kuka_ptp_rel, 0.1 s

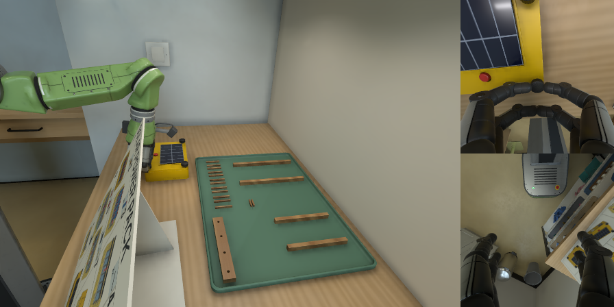R joints -20 -43 87 74 105 165 35, 377 -92 1058, 0 0 -100, 0 100 0, 126, tips 18 -74 147, 18 74 147, -18 74 147, -18 -74 147. L joints 69 -25 36 84 130 130 -158, 162 451 846, -10 -12 -99, 75 -66 1, 15, tips 19 15 131, 18 -16 131, -18 -7 126, -18 7 126. Torso joints 829. Base. Camera 744 175 1237, -58 65 -49, 73 68 5

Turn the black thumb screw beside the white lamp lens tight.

L: PTP_REL {A1 -0.20, A2 -0.08, A3 0.16, A4 -0.09, A5 -0.02, A6 -0.25, A7 -1.31}
L: GRIP(0.4)
